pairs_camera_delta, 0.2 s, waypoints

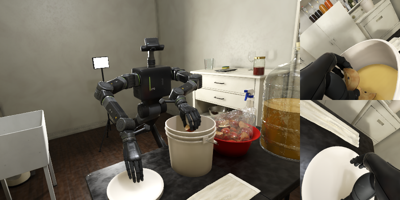R -58 331 861, 8 97 25, 29 21 -93, 96, tips 15 -12 123, 21 105 124, 4 106 125, -13 106 121, -28 104 102. L 201 143 937, 19 97 -15, -24 19 95, 47, tips 15 -16 124, 21 -77 125, 4 -79 125, -12 -72 122, -27 -74 109. Camera 595, -8 -97 -25

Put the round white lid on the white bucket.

R: position x=-12 y=+27 z=+1 rotation rx=+0.3 ry=+3.9 rz=+1.0 thumb thumb_x=+0 thumb_y=+0 thumb_z=+0 index index_x=+0 index_y=+0 index_z=+0 middle middle_x=+0 middle_y=-1 middle_z=+0 ring ring_x=+0 ring_y=+0 ring_z=+0 little little_x=+0 little_y=-1 little_z=+0 | L: position x=+0 y=+0 z=+0 grip=-15 thumb thumb_x=+0 thumb_y=-10 thumb_z=-1 index index_x=+0 index_y=+6 index_z=+0 middle middle_x=+0 middle_y=+6 middle_z=-1 little little_x=+0 little_y=+0 little_z=+0
